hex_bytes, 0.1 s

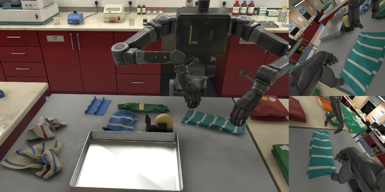R 222 626 1002, -1 100 -1, 52 -1 -85, 44, tips 15 17 124, 21 76 125, 3 76 125, -13 77 122, -28 79 109. L 420 643 889, -1 100 -1, 83 2 56, 59, tips 16 -12 125, 21 -85 126, 4 -87 125, -12 -88 121, -28 -89 109. Base. Camera 1520, 0 51 86, 100 0 0

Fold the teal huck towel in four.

82F7F98077FA8037AB88E8008008008008008008008008008008008008008008007F87EF8027FE8068826C88047AF80B80083980680081A80080080080080080C7FB800800800
